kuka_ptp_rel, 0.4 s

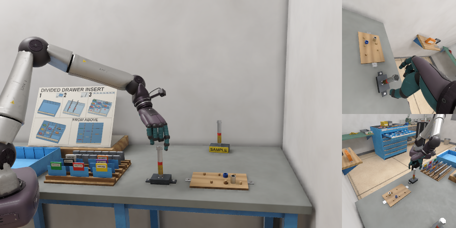R joints -48 36 -46 88 -13 61 91, 567 35 145, 0 0 -100, 26 -97 0, 48, tips 15 4 124, 15 89 125, 6 44 74, -10 41 66, -21 39 60. Torso joints 650. Base. Camera 247 -913 473, 36 91 -21, 93 -37 -4

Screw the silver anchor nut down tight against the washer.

PTP_REL {A1 -2.54, A2 -5.39, A3 -1.95, A4 -0.94, A5 -2.37, A6 5.44, A7 -1.53}
GRIP(47.2)
